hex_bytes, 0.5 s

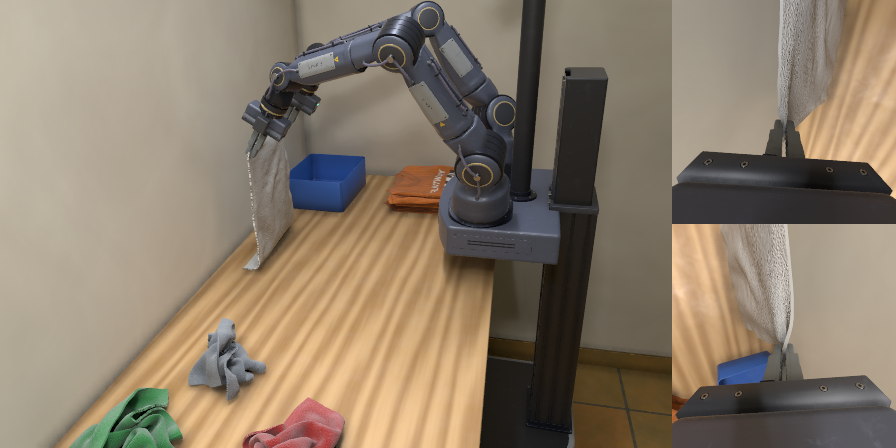R -173 462 1736, -50 85 14, -82 -52 23, 5. L -242 463 1494, -50 85 14, 82 52 -23, 4. Base. Camera 809, -2 41 91, 100 5 0

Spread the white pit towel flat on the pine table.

803406897958801801F167FBC0489569C7FB804F5C800800800
